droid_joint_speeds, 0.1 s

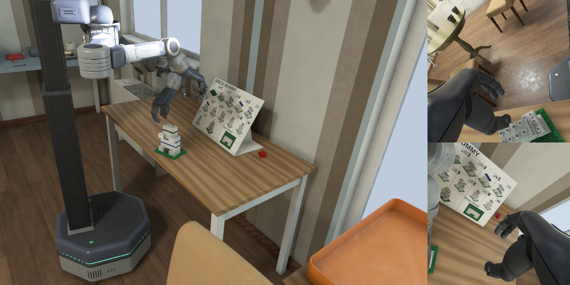R joints 97 88 -90 121 75 -56 22, 403 -341 324, 0 0 -100, 99 10 0, 53, tips 15 13 124, 24 81 125, 6 81 125, -10 40 66, -21 39 60. L joints -30 55 -48 54 74 -89 -78, 297 -224 191, 0 1 -100, 84 54 0, 36, tips 15 -22 125, 24 -72 126, 7 -73 125, -10 -40 66, -22 -39 59. Torso joints 655. Base. Camera -34 -1512 765, 38 80 -46, 92 -40 6

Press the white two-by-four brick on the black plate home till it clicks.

[0.00, -0.02, -0.02, -0.01, -0.02, 0.01, -0.01, 0.45, 0.000, 0.000, 0.000, 0.000, 0.000, 0.000, 0.000, 0.000, 0.000, 0.000, 0.000, 0.000, 0.000, 0.000, 0.000, 0.19, -0.26, -0.15, 1.00, -0.08, -0.12, 0.71, 0.62, 0.000, 0.000, 0.000, 0.000, 0.000, 0.000, 0.000, 0.000, 0.000, 0.000, 0.000, 0.000, 0.000, 0.000, 0.000, 0.006, 0.000, 0.000, 0.00]
